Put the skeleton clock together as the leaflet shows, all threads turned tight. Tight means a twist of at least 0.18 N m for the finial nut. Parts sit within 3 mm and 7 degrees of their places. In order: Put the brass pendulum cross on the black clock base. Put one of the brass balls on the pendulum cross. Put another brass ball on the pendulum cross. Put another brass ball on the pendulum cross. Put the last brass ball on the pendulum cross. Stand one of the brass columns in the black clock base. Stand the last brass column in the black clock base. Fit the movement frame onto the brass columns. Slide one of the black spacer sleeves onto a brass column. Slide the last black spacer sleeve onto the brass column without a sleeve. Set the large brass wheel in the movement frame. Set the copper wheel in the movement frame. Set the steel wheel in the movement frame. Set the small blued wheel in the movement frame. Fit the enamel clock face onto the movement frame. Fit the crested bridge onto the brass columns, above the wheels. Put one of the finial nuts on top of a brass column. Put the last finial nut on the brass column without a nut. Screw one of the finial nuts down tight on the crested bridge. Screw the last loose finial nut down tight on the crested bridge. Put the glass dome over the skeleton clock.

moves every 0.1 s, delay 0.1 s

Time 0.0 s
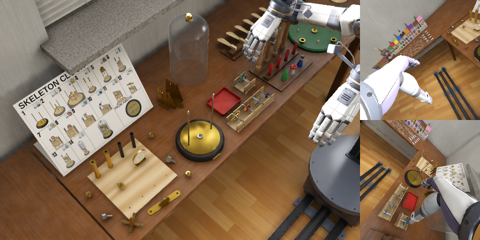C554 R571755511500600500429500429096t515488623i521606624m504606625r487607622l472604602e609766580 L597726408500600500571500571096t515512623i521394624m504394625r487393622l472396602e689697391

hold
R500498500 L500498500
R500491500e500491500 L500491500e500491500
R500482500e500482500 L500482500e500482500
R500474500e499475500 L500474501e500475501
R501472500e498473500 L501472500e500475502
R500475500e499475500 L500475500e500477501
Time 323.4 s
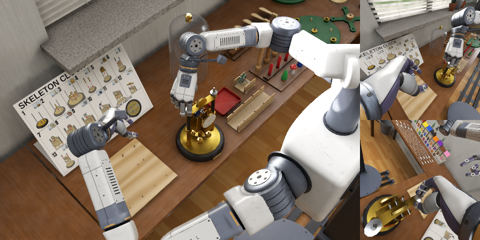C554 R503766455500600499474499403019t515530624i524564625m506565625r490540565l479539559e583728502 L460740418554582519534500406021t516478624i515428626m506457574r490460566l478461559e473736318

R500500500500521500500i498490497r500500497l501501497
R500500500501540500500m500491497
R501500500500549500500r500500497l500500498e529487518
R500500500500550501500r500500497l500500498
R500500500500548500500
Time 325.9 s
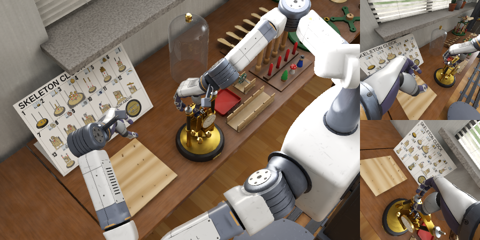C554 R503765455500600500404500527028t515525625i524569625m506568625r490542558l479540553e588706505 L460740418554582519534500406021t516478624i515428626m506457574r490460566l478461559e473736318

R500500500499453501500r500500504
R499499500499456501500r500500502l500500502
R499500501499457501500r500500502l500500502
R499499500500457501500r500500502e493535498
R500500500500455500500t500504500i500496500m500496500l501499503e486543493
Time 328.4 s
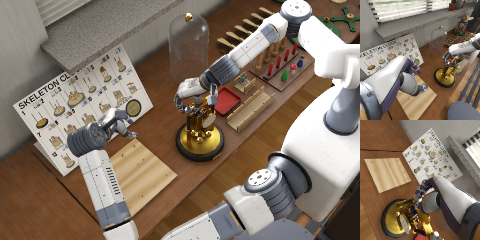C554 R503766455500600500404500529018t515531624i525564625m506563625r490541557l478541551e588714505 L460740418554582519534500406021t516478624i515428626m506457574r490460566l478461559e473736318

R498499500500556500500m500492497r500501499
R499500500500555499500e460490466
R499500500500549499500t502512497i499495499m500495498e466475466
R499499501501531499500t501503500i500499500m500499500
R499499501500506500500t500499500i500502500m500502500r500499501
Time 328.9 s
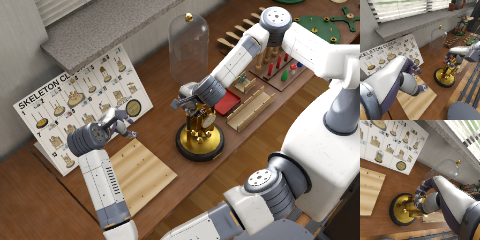C554 R503766454500600499464501593018t514530624i524563625m506563625r490543556l478541551e569710491 L460740418554582519534500406021t516478624i515428626m506457574r490460566l478461559e473736318

R500498501499477500500t501497500i500504500m500503500e514492513
R500497501499457500500t501497500i500504500m500503500
R501498501500447500500
R501500500500444500500i500501500e541498532
R501501500500444500500
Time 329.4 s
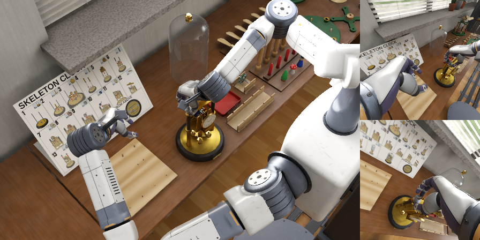C554 R503765455500600500433500574026t515526625i525568625m506567625r490542557l478541551e576706497 L460740418554582519534500406021t516478624i515428626m506457574r490460566l478461559e473736318

R500500500500444500500t500499500m500501500r500500503l501498502
R500500500499447501500i499501500m500502500r500499504l500498505e533507520
R500500501499450501500r500499503l500498505e525499513
R500500500499453501500r500499505
R499500500499455500500
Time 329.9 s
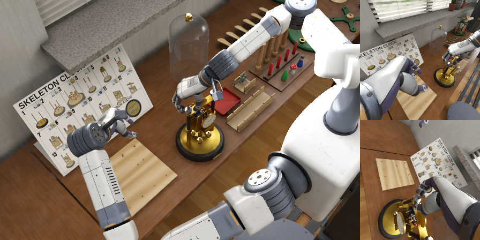C554 R503765455501600501400501494028t515525624i524569625m506569626r490541560l478539555e592706507 L460740418554582519534500406021t516478624i515428626m506457574r490460566l478461559e473736318

R499500500499457500500r500500504l501500502
R499500500499457500500e493538500
R500500501499456501500t500504500i500497500m500496500l500500503e488544495
R500502501500452500500t500506500i500496500m500495500
R499503501500449501500i500495500m500494500
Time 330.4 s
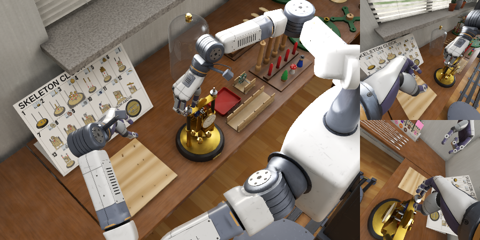C554 R503765455500600500431500428027t515526625i524568625m506568626r491540565l479539558e592719508 L460740418554582519534500406021t516478624i515428626m506457574r490460566l478461559e473736318

R499503499500461501500t500505500i499500500m500499500
R500502499t500502499i500499499m500498499
Rt501510497i500496499m500496498r499500499l501500499
Rt502517495i499492498m500493497r500500497l501500497
Rt502519494i499491498m500491497r500500497
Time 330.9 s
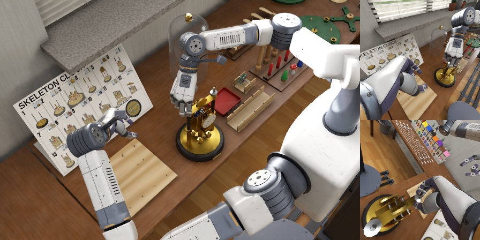C554 R503766455500600499474499404020t515530624i524566625m506564625r490540565l479539560e583725502 L460740418554582519534500406021t516478624i515428626m506457574r490460566l478461559e473736318

R500500500500507499500r500500497l501500497
R500500500500526499500t501514496i499494499m500493498r500500497l501501497e519492512
R501500500501543500500t502513496m500494498
R501500500501549501500r500500497l500500498
R500500500500548501500l500500498
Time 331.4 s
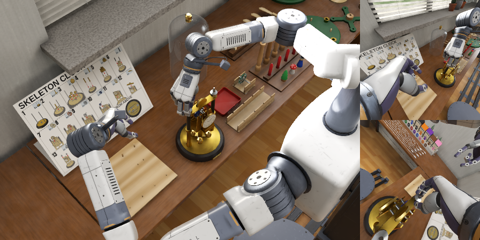C554 R503766455500600500446500416019t515531624i524565625m506564626r490540560l479540555e589722506 L460740418554582519534500406021t516478624i515428626m506457574r490460566l478461559e473736318

R500500500499546500500t502515496i499492498m500492497r500501497l500500498
R500500499499545500500t502517494i498491497m500491496l500501498e505496503
R500500499500546500500t502515496i498492498m499492497e497505499 Le500502501
R499500500500548500500t502513496i499494498m499493497r499501499l500501499
R499500500500550500500t503516495i499493498m499492497l500501499
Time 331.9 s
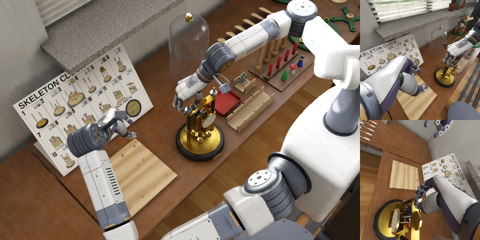C554 R503766455500600500402500478018t514531624i524564625m506564625r491541557l479540552e594717509 L460740418554582519534500406021t516478624i515428626m506457574r490460566l478461559e473736318

R499500500500554500500t503518494i499491497r499501499
R499500500500555500500m500492497r500502499l500501499e463496478
R499500500500556500500
R499500500500556500500t502519494e458496469 Le500499499
R499500500500556499500e460482466
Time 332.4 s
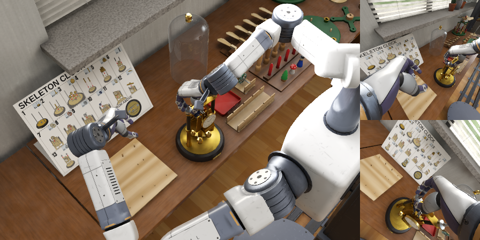C554 R503766454500600499421500561018t515530624i524564625m506563625r490543556l478542551e580716501 L460740418554582519534500406021t516478624i515428626m506457574r490460566l478461559e473736318

R499499500500550499500t502513496i499495498m500495498e465467465
R499499501501531499500t501503500i500499500m500499500e479469476
R499499501500506499500t501498500i500502500m500501500e496481493
R500498502500477499500t501497500i500504500m500503500
R500498502499457500500t501497500i500504500m500504500e528490525
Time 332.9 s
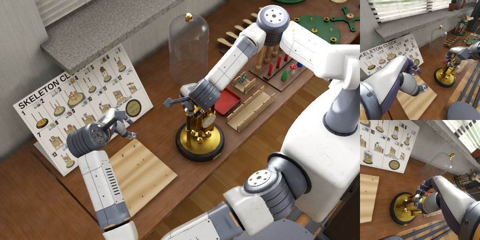C554 R503766454500600500471499596021t514529625i524565625m506564626r490543556l478542551e568706489 L460740417554582519534500406021t516478624i515428626m506457574r490460566l478461559e473736318

R501498501500447500500i500501500m500503500
R501498500500445500500
R501500499500444500500t500500499e541502529
R500500500499445500500t500499500i500501501m500501500r500499502l500499501
R500500500499447500500t500499500r500498506l501498505
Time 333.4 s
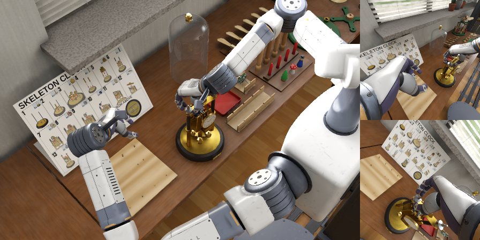C554 R503765455500600500411500545027t515526625i524567625m506568625r490543556l478542551e584704502 L460740418554582519534500406021t516478624i515428626m506457574r490460566l478461559e473736318

R500500501499450500500r500499504l500498504
R500500500499453501500r500497504l500500504
R499499501499455501500r500498504l500499504
R499500501499457501500l501499504
R499500500500457500500e493534499
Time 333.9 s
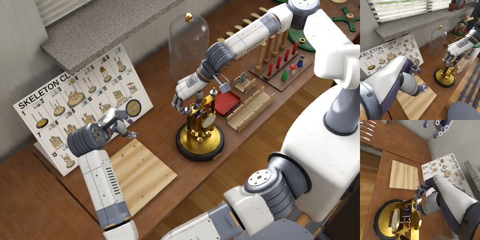C554 R503765455500600500407500464029t515525624i524568626m506569626r490540562l478540556e594709508 L460740418554582519534500406021t516478624i515428626m506457574r490460566l478461559e473736318

R499501500500456500500t500504500i500495500m500496500r500501502l501500502e485540493
R499502500500452500500t500506500i500493500m500495500r500501502
R499503501500449500500i499493500m500495500
R500503500500461501500t500505500i499498499m500494500
Rt500502499i499495498m500498499
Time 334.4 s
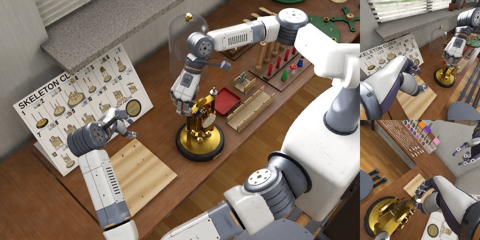C554 R503766455500600500458500409021t515529625i524565627m506565626r490540566l479539560e586723504 L460740418554582519534500406021t516478624i515428626m506457574r490460566l478461559e473736318

R501500501500496500500t501510497i499493498m500497498r500500498l500500498
Rt501515495i499491497m500496497r500500497l500500497
Ri499491498m500494498l501500497
R500500500501508500500t501516495i498489497m500492497r500500497l501500497
R501500500501527500500t501515495m500493497r500500497e520493513
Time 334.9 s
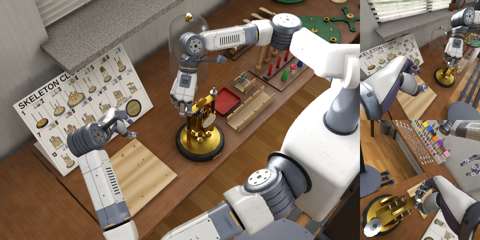C554 R503766455500600499474499403018t515530624i524564626m506564625r490540563l479539557e583725502 L460740418554582519534500406021t516478624i515428626m506457574r490460566l478461559e473736318

R501500501500544500500t501512497i498491498m500495498r500500497l500500498
R501499501500549500500t502513496r500500497l500500498
R500500501500547500500t503515496i498490497m500493498l500500498e521475512
R500500500500546501500t504517495i498489496m500492497r500501497l500501498e513477507
R500500500500546501500l500501498
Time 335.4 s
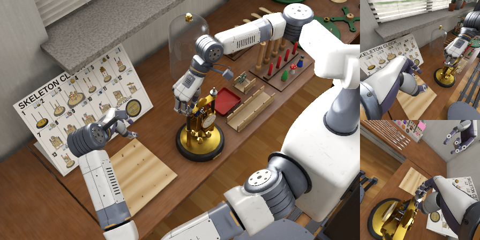C554 R503766455501600500422501437018t514530624i524563626m506564625r491540559l479539554e593719508 L460740418554582519534500406021t516478624i515428626m506457574r490460566l478461559e473736318

R500500500500546500500m500492497
R500500500500547500500r499501499l500501499
R500500500500550500500
R499500500500553500500
R499500500500555500500t502517495r500501499l500501499
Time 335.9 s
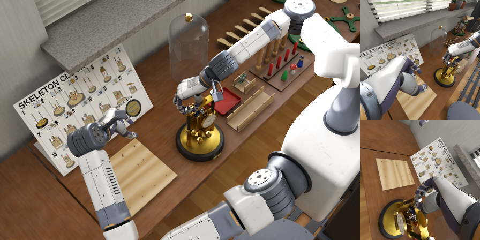C554 R503766455500600500401500511018t515530624i524563626m506563625r490541557l478541552e591712507 L460740418554582519534500406021t516478624i515428626m506457574r490460566l478461559e473735318

R499500500500556500500e459497472
R499500500500556500500t502518494r500501499
R499500500500556499500e460496466
R500500500500550499500t502512496i499493498m500495498e466485467
R500499500500531499500t501503500i500499500m500499500e480477477
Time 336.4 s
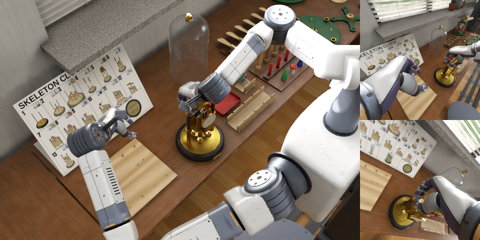C554 R503766454499600499449500586018t514530624i524562625m506563625r490543556l478542551e572712494 L460740418554582519534500406021t516478624i515428626m506457574r490460566l478461559e473736318

R500499501500506500500t501499500i500502500m500502500
R500498501500477500500t501497500i500504500m500504500e514487512
R500497501500456500500t501496500i500505500m500504500
R501498501500446500500i500504500m500503500
R501500500500444500500i500503500r500499501l500500501e541499532
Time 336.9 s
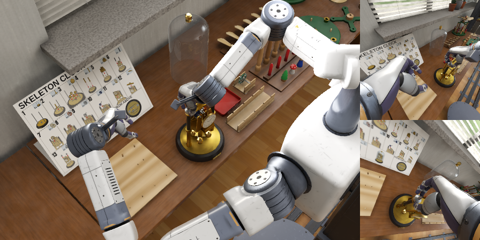C554 R503766455500600500448500585026t514526624i525566626m506567625r490543556l478542551e572704493 L460740418554582519534500406021t516478624i515428626m506457574r490460566l478461559e473736318

R501500500500444500500r500500503l500499501
R500499500500445500500i499500500m500501500r500499504l501498505
R500500500499448500500r500498507l501498506e531507519
R500500500499450500500r500500504
R500500500499453501500r500500504l500500503
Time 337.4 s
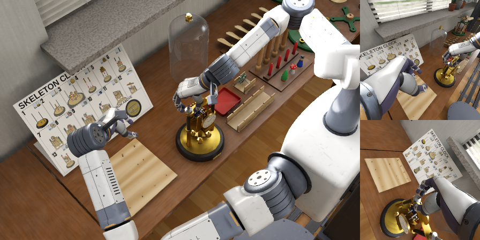C554 R503766455501600501401501510029t514524624i524569626m506569625r490541561l478540555e590705506 L460740418554582519534500406021t516478624i515428626m506457574r490460566l478461559e473736318

R499500500499455501500r500500502l500500502
R499500501499457501500r500500502
R499500500499456500500r500500502e494536499
R499500500500455500500t501504500i500496500m500497500r500499502l501499501e487544494
R500502500500452500500t501506500i500494500m500495500
